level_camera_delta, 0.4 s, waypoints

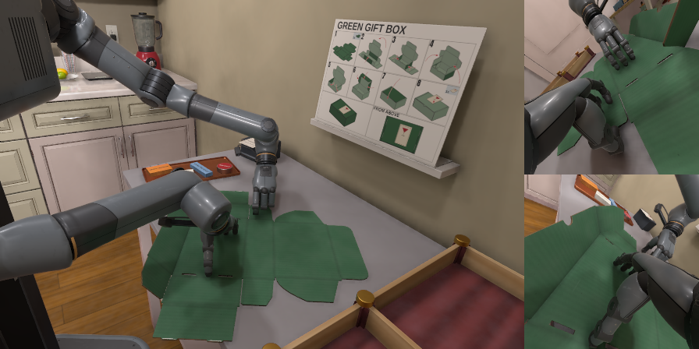R -89 520 620, 2 100 2, 8 -2 100, 96, tips 17 -26 116, 31 119 115, 6 121 117, -19 120 113. L 15 526 815, 0 99 -13, -2 13 99, 28, tips 17 -15 108, 27 -77 109, 6 -44 75, -13 -40 67. Base. Camera 529, 2 45 89, 100 -4 0

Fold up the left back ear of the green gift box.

R499510499499500501499t500500500i500500500m500495502r500500500 L501478493479500500499t500500500i500500500m500500500r500500500 B500500500
